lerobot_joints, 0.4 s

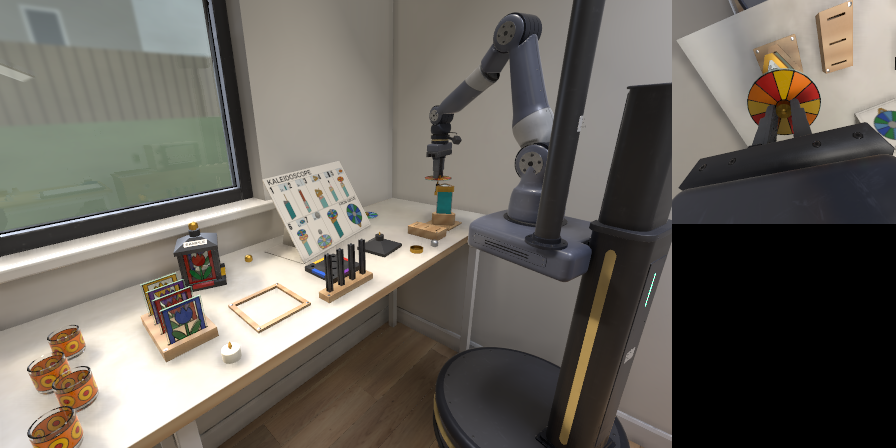R joints 0 25 98 0 57 -15, 453 0 204, 0 0 -100, -25 97 0, 21. Torso joints 539. Base. Camera -453 940 451, 84 -44 -33, -48 -88 -5
{"j1.pos": 0.1, "j2.pos": 25.1, "j3.pos": 98.1, "j4.pos": 0.0, "j5.pos": 56.8, "j6.pos": -14.6, "grip.pos": 19, "t1.pos": 539.4, "forward.pos": 0.0, "left.pos": 0.0, "turn_left.pos": 0.0}

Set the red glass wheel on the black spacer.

{"j1.pos": 0.1, "j2.pos": 25.6, "j3.pos": 98.5, "j4.pos": 0.0, "j5.pos": 55.8, "j6.pos": -14.6, "grip.pos": 1, "t1.pos": 539.4, "forward.pos": 0.0, "left.pos": 0.0, "turn_left.pos": 0.0}
